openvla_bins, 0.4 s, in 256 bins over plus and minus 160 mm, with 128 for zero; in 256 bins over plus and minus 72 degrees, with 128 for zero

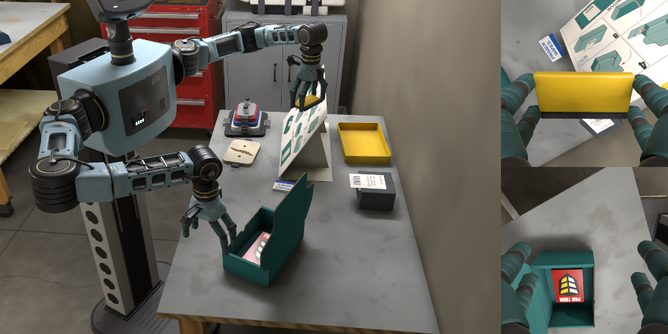R -101 173 1185, 1 82 58, -85 -29 43, 102, tips 18 -59 131, 19 59 131, -19 59 132, -19 -59 131. L 187 -217 1555, 0 82 58, 70 -41 58, 90, tips 19 53 131, 19 -54 132, -19 -54 131, -19 53 132. Base. Camera 1826, -1 -82 -58

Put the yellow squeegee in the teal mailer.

128 128 128 128 128 128 233 128 128 128 128 128 128 128 128 128 128 128 128 116 161 111 128 126 127 172 128 128 128 128 128 128 128 128 128 128 128 128 128 128 128
